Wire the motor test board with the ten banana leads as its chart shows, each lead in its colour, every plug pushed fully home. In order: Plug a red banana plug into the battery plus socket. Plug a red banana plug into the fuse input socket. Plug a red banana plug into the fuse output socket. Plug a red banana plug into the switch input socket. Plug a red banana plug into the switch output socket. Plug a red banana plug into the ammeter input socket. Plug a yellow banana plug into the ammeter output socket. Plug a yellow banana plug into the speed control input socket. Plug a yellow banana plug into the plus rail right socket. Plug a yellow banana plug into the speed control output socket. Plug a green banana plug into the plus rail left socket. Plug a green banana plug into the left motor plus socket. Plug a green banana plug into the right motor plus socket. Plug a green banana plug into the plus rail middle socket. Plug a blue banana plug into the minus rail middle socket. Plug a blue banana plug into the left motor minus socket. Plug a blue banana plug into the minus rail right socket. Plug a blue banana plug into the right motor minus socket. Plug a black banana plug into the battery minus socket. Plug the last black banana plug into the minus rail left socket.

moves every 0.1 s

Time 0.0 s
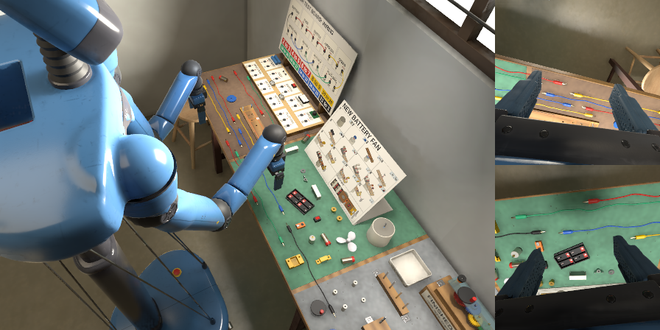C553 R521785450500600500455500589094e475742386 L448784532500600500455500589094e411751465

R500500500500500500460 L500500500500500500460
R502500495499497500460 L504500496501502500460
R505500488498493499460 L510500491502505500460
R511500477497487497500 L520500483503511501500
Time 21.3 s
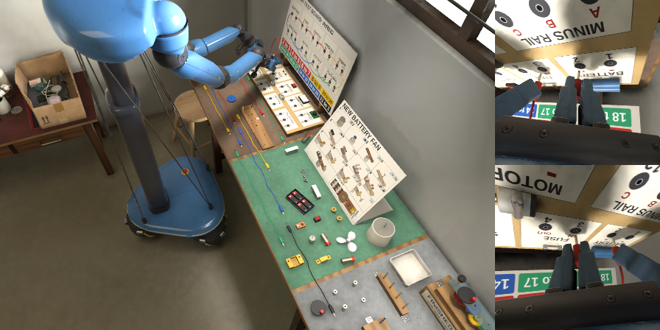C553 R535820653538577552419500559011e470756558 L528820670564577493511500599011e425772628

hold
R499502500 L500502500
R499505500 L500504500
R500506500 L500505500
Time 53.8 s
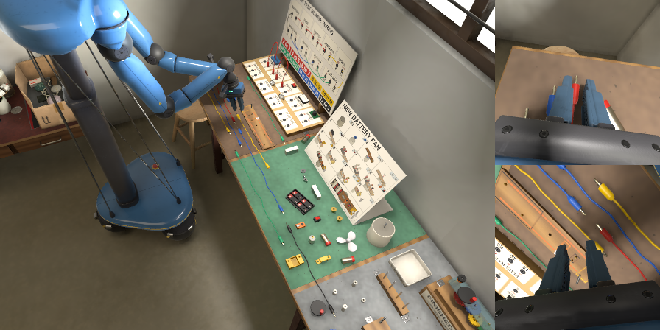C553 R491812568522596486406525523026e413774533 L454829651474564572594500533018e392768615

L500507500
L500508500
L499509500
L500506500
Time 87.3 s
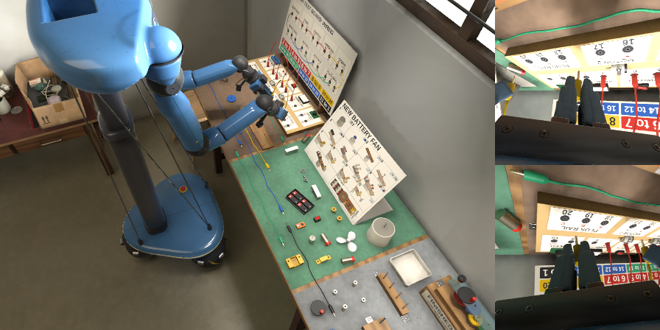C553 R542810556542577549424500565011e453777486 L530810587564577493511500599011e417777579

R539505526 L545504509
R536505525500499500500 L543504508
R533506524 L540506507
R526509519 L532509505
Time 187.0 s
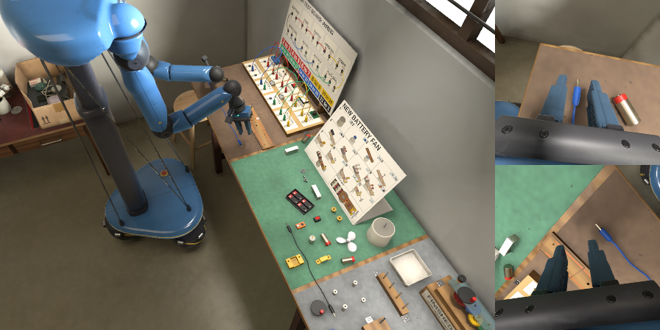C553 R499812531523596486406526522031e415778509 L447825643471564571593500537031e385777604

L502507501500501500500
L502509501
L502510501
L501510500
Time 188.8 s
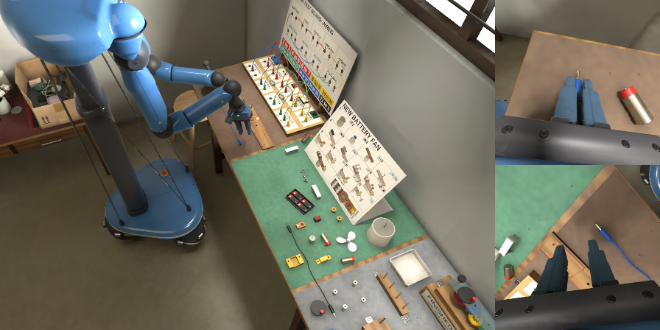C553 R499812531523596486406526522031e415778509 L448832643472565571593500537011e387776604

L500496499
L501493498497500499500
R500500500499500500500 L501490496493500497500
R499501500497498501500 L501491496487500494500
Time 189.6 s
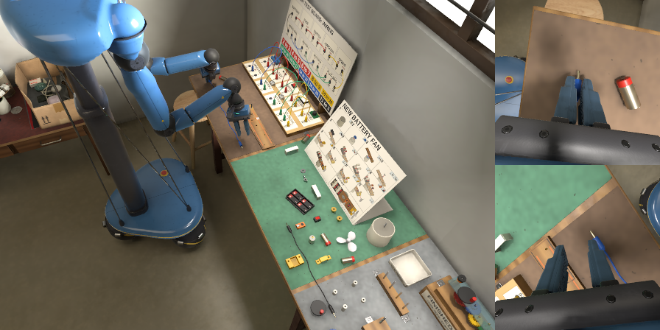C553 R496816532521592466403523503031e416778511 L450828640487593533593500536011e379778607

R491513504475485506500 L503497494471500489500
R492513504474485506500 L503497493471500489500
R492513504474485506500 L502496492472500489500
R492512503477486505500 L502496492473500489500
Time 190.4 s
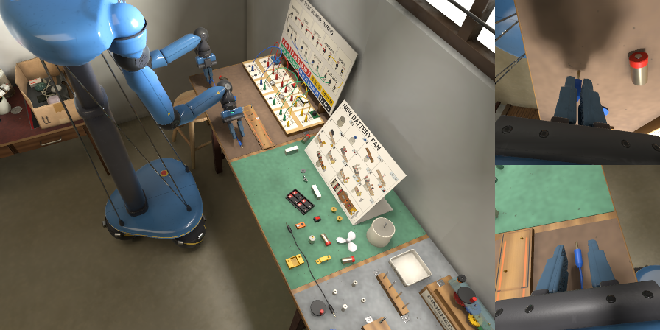C553 R491824534529564429407500463031e419777519 L452825635513593467593500536011e376778612

hold
hold
hold
R502503499500500500487
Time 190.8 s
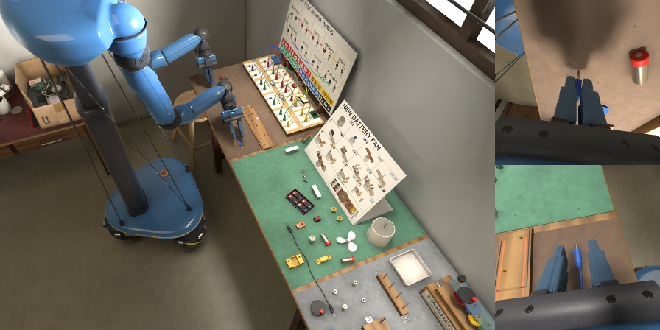C553 R491825535528564429407500463031e419777519 L452825634513593465593500536011e377778612

R503507498
R503509497
R503510498501500500500
R502510499
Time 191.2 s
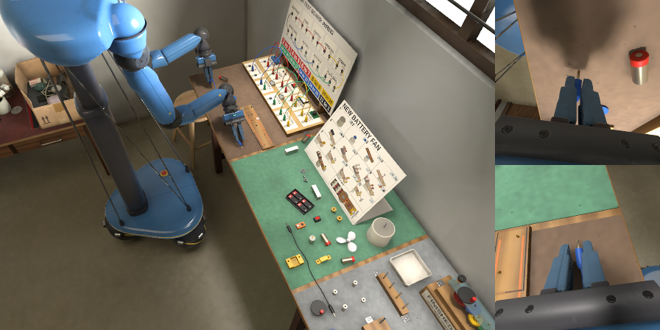C553 R492829534528564429407500463018e420776520 L452825635513593465593500536011e377778612

R500509500
R499509500
R500507500
R500504500
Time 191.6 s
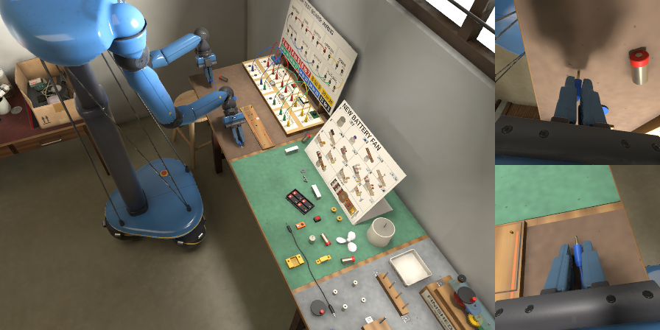C553 R492832534528564429407500463018e421776520 L452825635513593465593500536011e377778612

hold
hold
R500500500500500500483
hold
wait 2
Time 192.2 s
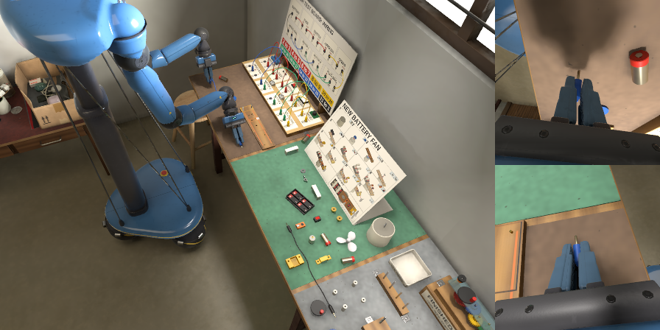C553 R492833534528564429407500463011e421776520 L452825635513593465593500536011e377778612

hold
hold
R500498500
R499495501
R499491503502501499500 L500499500
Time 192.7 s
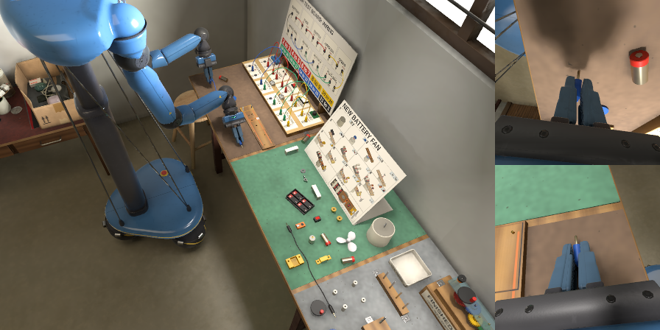C553 R492832534528564429407500463011e421776520 L452825635513593465593500536011e377778612

R499488505505503499500 L500497500
R498486507512507498500 L500493500
R497485510518510497500 L499490500
R496485511522512496500 L500488500
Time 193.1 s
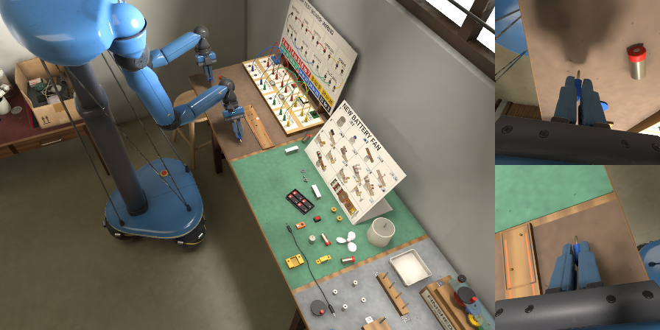C553 R491826537524575439404509473011e419777518 L452822635513593465593500536011e377778612

R497484512524513496500 L500486500
R497484510525514496500 L500485500499497499500
R497483509525514496500 L500485499498492498500
R498482506526514495500 L500485498497486497500
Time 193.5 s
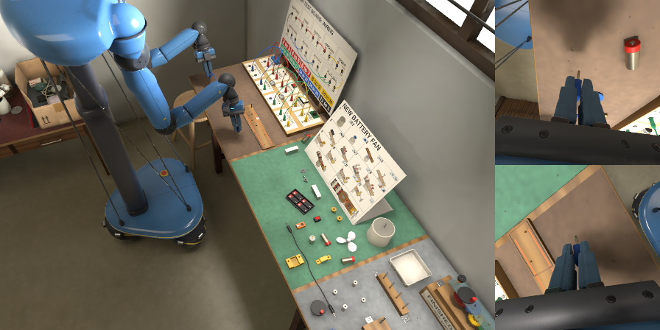C553 R490818542520593470402522502011e416778513 L452815634518592465590499544011e376778612

R499480503526513495500 L500484497497480495500
R498480500525513496500 L500483496496476494500
R498480500525514496500 L501483496495474494500
R499480501525514495500 L502483496495474493500
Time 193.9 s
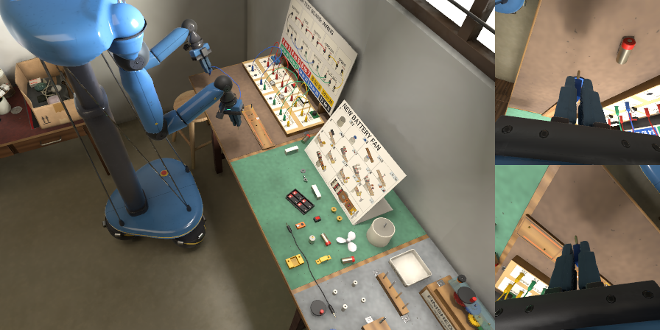C553 R489809543524597503408522531011e409779507 L452808633538587470567496574011e368779607

R500481505524513495500 L503484498496474493500
R502483515521511496500 L509485500496477494500
R505486527518509497500 L516487502496481495500
R508488540515507498500 L523488506497484496500
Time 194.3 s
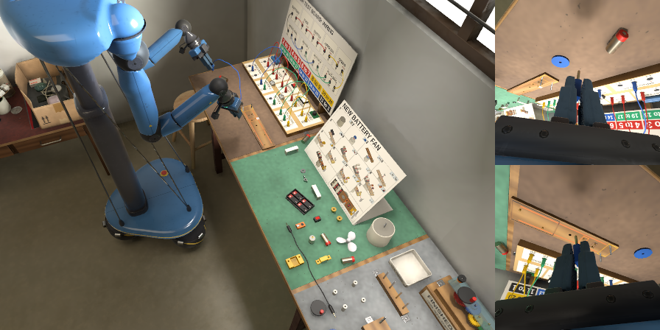C553 R491802551532591528415514551011e404779504 L457802633554582480539496592011e362779603

R511489550513506498500 L528489509498486497500
R512489554512506498500 L530490509498488497500
R511489555511506498500 L530490509498488497500
R510489554511505498500 L530489508498488497500
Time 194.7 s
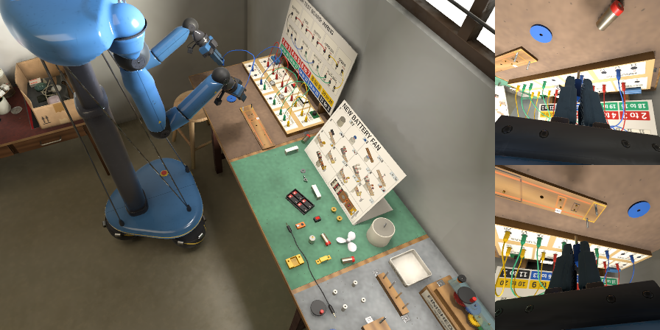C553 R496797575538584539421507561011e412778509 L471797637560579489521498598011e368779607

R511491552511505498500 L529490508498489497500
R516497545510505498500 L530497510499491497500
R522505538508503498500 L533505512499493498500
R529516528504502499500 L535515514499495499500
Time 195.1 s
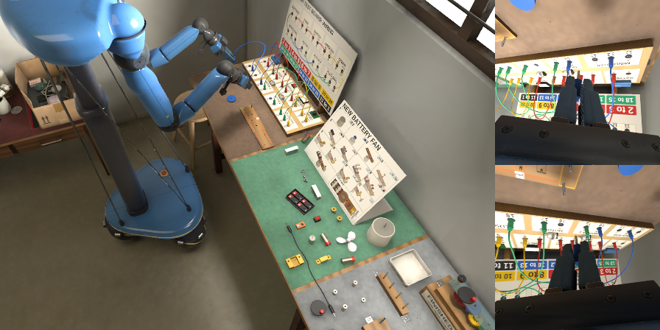C553 R504797594542577548425500566011e419777516 L485797642564577495508500600011e378778611

R535524519502501499500 L536524515
R539529514 L537529516
R539531511 L537530516
R535529510 L533529514
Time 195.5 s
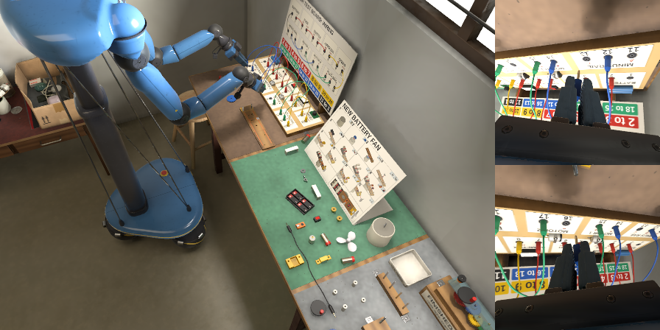C553 R520810600543576548426499567011e430774523 L501810649564577495507500600011e390774617

R530526509 L528526511
R521522508 L521521507
R513517507 L515517503
R507512505 L509512500
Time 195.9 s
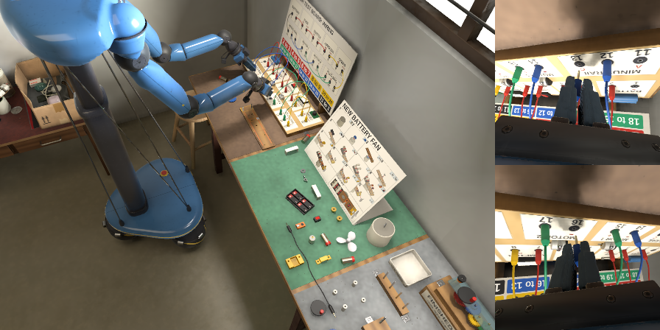C553 R528818604543576548426500567011e438769528 L510818651564577495507500600011e399771620

R504507503499500500500 L504506499
L501502500
hold
L500500500
hold
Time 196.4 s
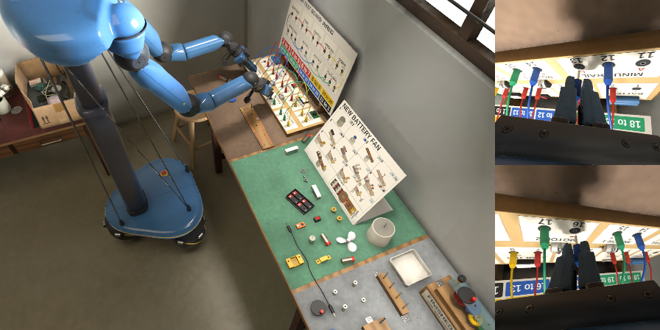C553 R529820605543577548426500567011e440769530 L511820651564577495507500600011e400770621

R500501500
R500503499 L500502500
R500505499 L499504500
R499506500 L499505500
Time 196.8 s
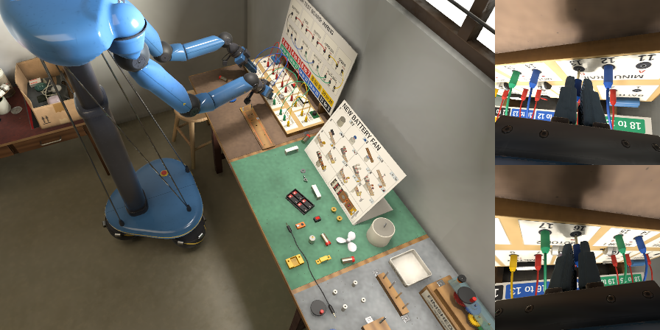C553 R529821604543577548426500567011e440768530 L511821651564577495507500600011e401770621

R499506500 L500506500
R500507500 L500506500
R500508499 L499507500
L499506500
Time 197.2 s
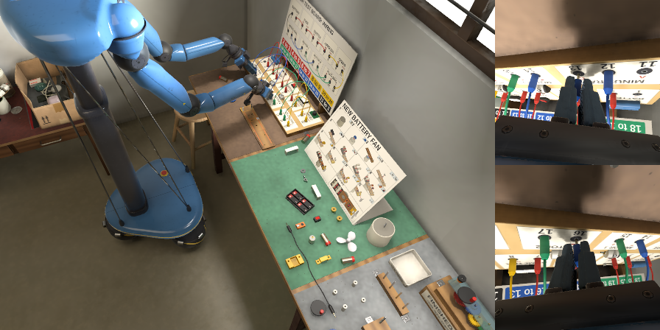C553 R529824605544576548426500567011e440768530 L511823651565576495507500600011e401770621

R499505499
hold
hold
hold
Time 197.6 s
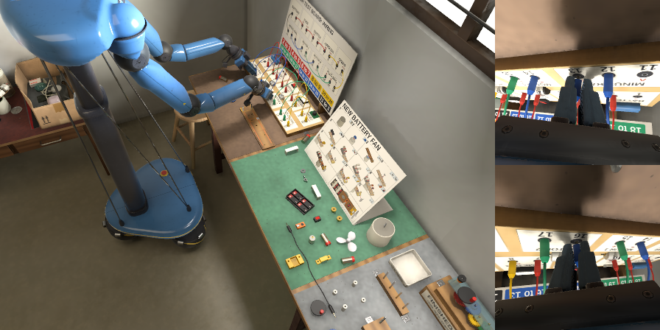C553 R529824605543576548426500567011e440768530 L511824651564576495507500600011e401770621

R499505499499500501500 L499505500
R499509498498500501500 L498510500501500502500
R498514498498500502500 L498514500500500503500
R498517498497500503500 L497517500500500504500
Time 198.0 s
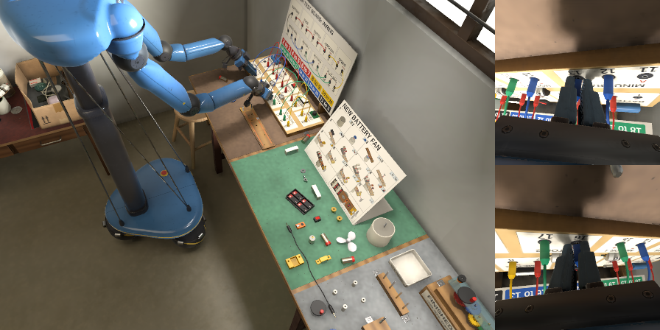C553 R529825604544576548426500567011e440768530 L511825651565576496507500600011e401769621

R498517498 L497517500
R498513498
hold
hold
R499507499498500502500 L499507500499500502500
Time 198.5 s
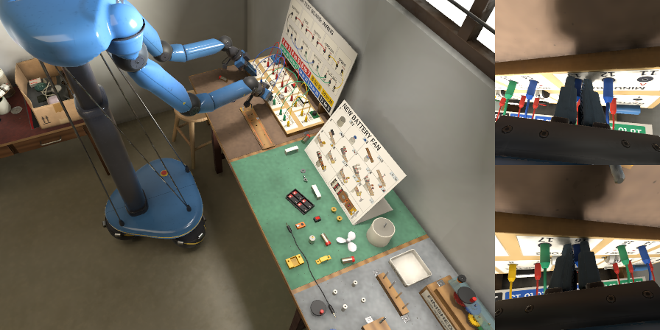C553 R529826604544576548426500567011e441768530 L511826651565576496507499600011e401770621

R500502500499500501511 L500502500499500501511
R500501500 L500501500
hold
hold
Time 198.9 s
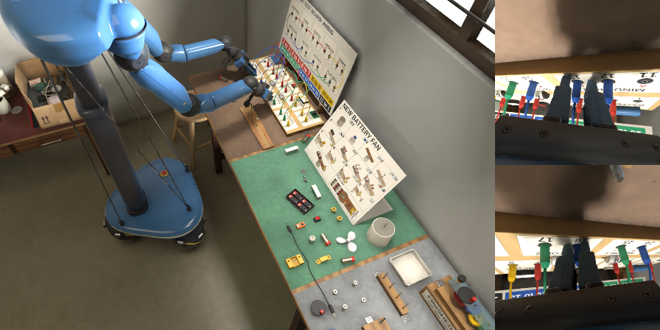C553 R529826604543576548426500567011e440768530 L511826651564577495507500600022e401770621

hold
hold
R500499500 L500499500
R498496498 L497496500
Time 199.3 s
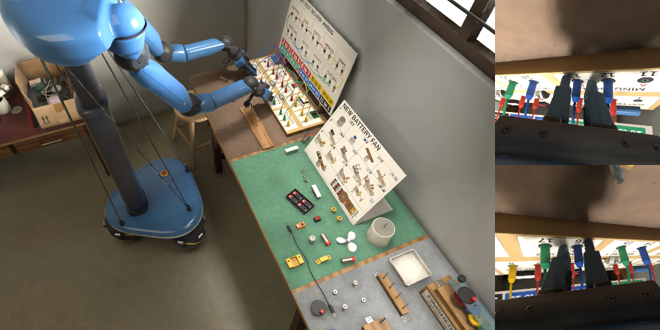C553 R529826604543577547426500567022e440768530 L511826651564577495507500600022e401770621

R495491494 L492491500
R489485488 L483485501
R484481481 L476481501
R479482472498499500500 L468482500502501502500
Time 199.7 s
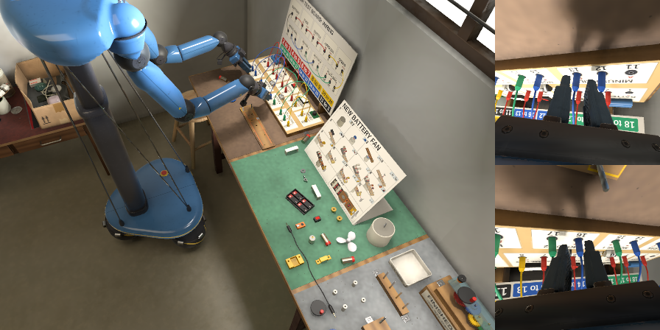C553 R524820598543577547426501567022e434772525 L502819652564577495507500600022e395773619

R478485463494497501500 L463485498504503505500
R481489454488494502500 L465490494507506510500
R485493447482492503500 L469494489511509515500
R490495443478490504500 L473495486513510518500
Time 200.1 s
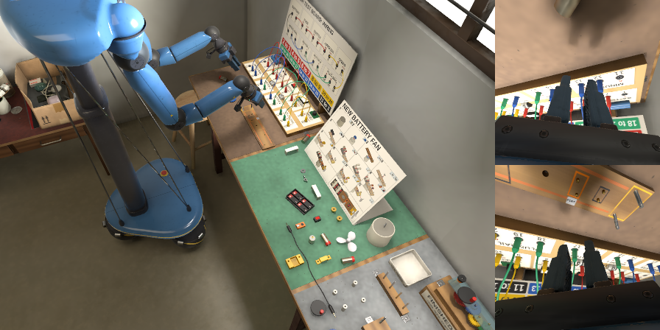C553 R516815577537587534419511558022e426775517 L487815648550587501518489598022e387776615

R493495442476489505500 L475495485514511520500
R492496441475489505500 L475495484515511521500
R492495441475489505500 L475495484515511521500
R492495443475489505500 L476495484514511520500
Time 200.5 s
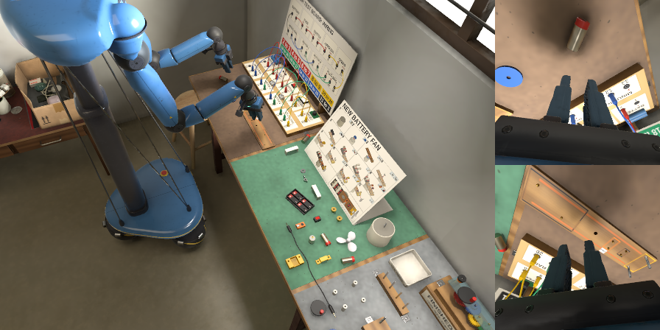C553 R512813551527596506410523537022e426776515 L476813641523596515539477589022e388776612

R493495449477490504500 L479495486512510518500
R495496461483492503500 L484496489510508514500
R497497474488495502500 L490497493507505510500
R499499487 L495499496
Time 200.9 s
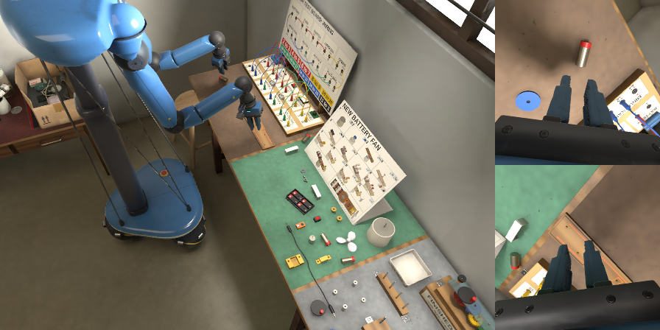C553 R510811536523596487406526522022e426776514 L470811637507596526552474581022e389775609

L499500499501501502500
R500500500499500500500 L500500500
hold
hold
